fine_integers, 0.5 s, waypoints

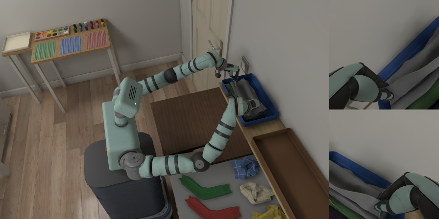R 688 -128 1228, 16 39 -91, 99 0 17, 0, tips 12 35 105, 19 40 105, 3 38 106. L 691 76 1227, 17 -8 -98, -98 1 -17, 0, tips 13 -37 105, 18 -44 106, 4 -37 104. Base. Camera 181 -884 2262, 8 64 -76, 97 -22 -9
68828,-12761,122816,-20235,-20980,-6015,0,1224,3535,10504,1864,4030,10493,260,3837,10576,69074,7620,122714,-21506,21814,-2749,0,1348,-3726,10517,1788,-4376,10600,353,-3656,10407,0,0,0

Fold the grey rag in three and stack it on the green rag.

71400,-12722,124892,-20332,-21785,-7765,43,1498,5833,9444,1537,2524,9725,417,3098,10096,71483,7658,124727,-20604,21028,-4224,11,1546,-6057,9481,1600,-2539,9718,426,-3275,10122,-11,-2,0
